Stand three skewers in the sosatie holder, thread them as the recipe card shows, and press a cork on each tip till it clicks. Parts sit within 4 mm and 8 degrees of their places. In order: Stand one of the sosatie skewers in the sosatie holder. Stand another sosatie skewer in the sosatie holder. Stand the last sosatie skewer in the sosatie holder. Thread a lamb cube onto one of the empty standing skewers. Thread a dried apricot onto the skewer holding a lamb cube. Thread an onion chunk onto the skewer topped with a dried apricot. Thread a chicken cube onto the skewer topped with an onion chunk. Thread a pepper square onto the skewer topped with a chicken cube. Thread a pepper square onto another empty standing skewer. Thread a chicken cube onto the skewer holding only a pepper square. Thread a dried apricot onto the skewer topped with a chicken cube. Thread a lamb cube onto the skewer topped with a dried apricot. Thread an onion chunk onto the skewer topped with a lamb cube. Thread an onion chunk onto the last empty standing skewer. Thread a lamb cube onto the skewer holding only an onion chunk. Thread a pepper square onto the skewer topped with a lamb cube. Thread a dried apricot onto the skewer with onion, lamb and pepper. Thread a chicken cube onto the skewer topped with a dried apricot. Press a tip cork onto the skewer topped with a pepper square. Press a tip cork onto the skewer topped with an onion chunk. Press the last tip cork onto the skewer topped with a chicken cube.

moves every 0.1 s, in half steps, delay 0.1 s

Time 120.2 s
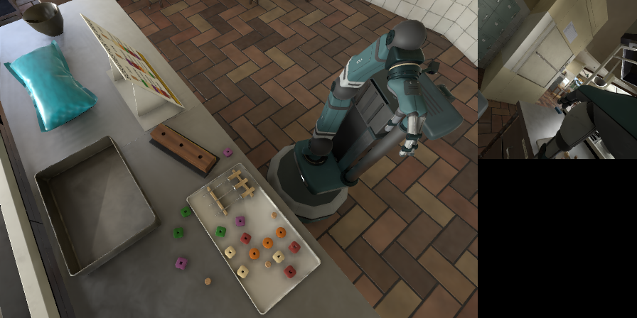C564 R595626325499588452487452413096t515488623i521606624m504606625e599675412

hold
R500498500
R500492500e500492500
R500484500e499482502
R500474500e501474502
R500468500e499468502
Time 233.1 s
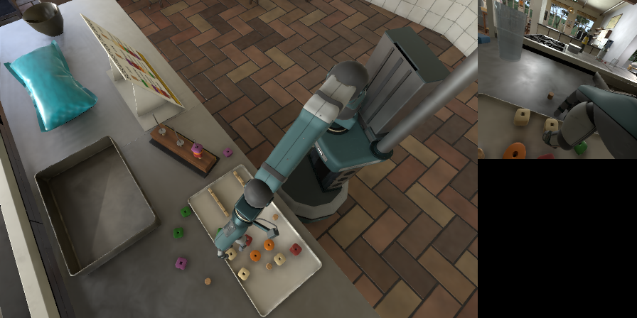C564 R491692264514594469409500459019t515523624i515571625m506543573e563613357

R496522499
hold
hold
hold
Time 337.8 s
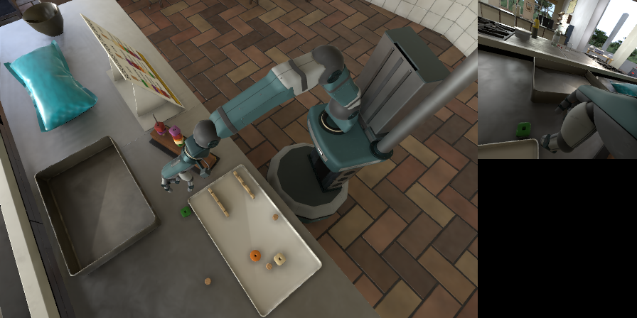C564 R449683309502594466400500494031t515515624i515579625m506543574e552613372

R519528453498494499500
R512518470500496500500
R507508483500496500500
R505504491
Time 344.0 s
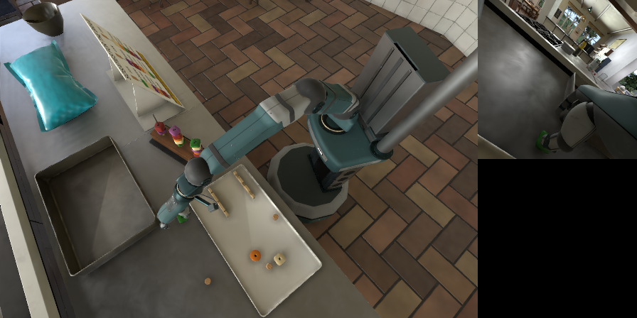C564 R446690288498599489412492453030t515516624i515579625m506543574e544625359

R509498513478528490500
R509500513478528490500
R509500513478528488500
R509502513478528488500
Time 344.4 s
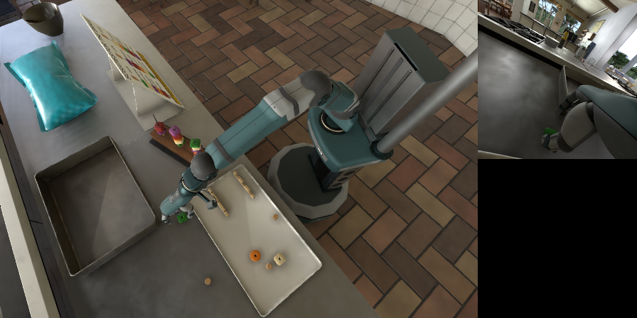C564 R448690290501597475404494471030t515516624i515579625m506543574e546622362

R509500513480526490500
R508500510482522491500
R508500508484520491500
R504502507489514495500
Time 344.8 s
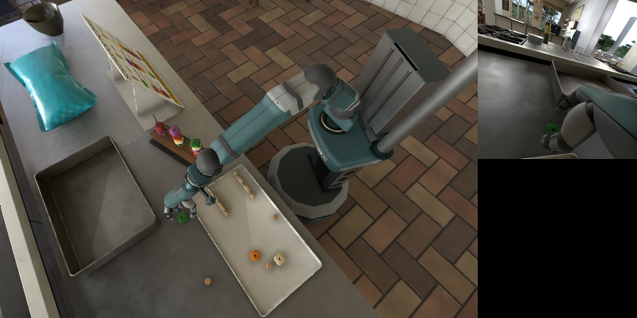C564 R450690291502591459400499492030t515516624i515579625m506543574e549618364

R503500505493508496500
hold
hold
R500500500500500500500
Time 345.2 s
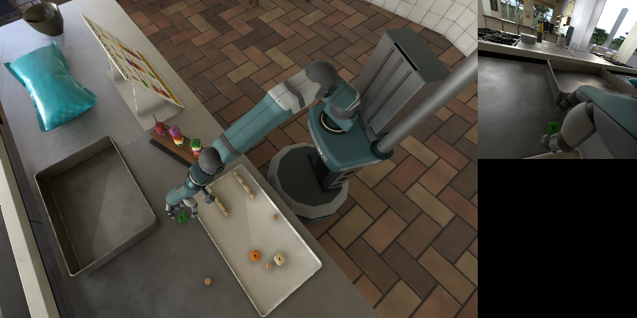C564 R451690292502590456400500496030t515516624i515579625m506543574e549617365

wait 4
R493510502500502500500t500503500i500497500m500500499
R486522505t500507499i501493499m500500498
R484532504500502500500t500503500i500497500m500501500
R486536505t500499500i500501500
R491532504m500500501
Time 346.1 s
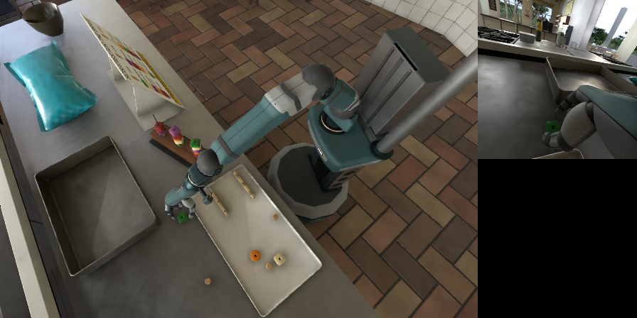C564 R449694292502590456400500496024t515520624i515574625m506543573e547619364

R495524503
hold
hold
R500500500
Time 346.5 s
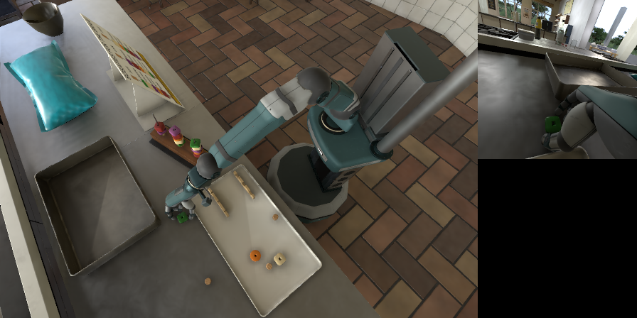C564 R447699293501590456400500497028t515517624i515577625m506543574e545621363

hold
Rt500505500i500495500
hold
Rt500505500i500495500
Rt500504500i500495500
Rt500504500i500495500
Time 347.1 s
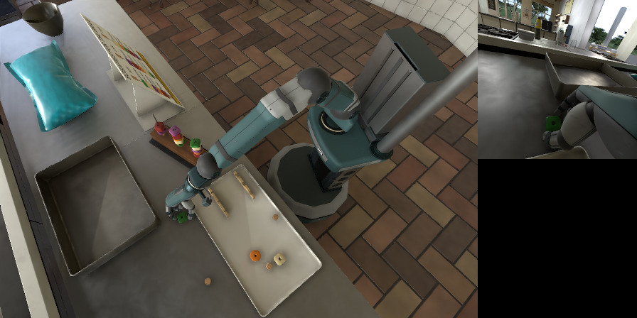C564 R447699293501590456400500497021t515522624i515572625m506543574e545621363

Rt500504500i500495500
Rt499500500i500499500
Rt500503499i501496499
Rt500507498i501492498m500500497
